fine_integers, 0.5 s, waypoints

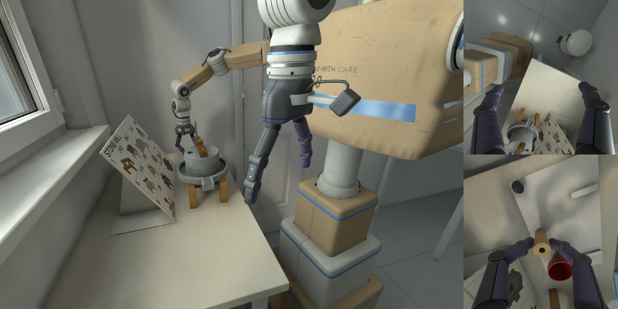R 365 -568 50, 0 1 -100, -89 46 0, 21, tips 0 -18 146, 0 20 146. L 369 159 297, 0 0 -100, 95 30 0, 126, tips 0 73 146, 0 -72 147. Base. Camera 560 390 469, -37 -83 -42, -91 42 -3
36509,-56767,5019,-16273,26841,99,2055,0,-1757,14583,0,1958,14636,36910,15889,29683,-18553,-25319,21,12610,0,7308,14616,0,-7233,14683,0,0,0

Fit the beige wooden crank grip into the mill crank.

36558,-55245,11714,-16388,26755,80,555,0,-1270,14451,0,1136,14380,36919,15900,29680,-18551,-25317,16,12610,0,7366,14618,0,-7288,14686,2,2,2
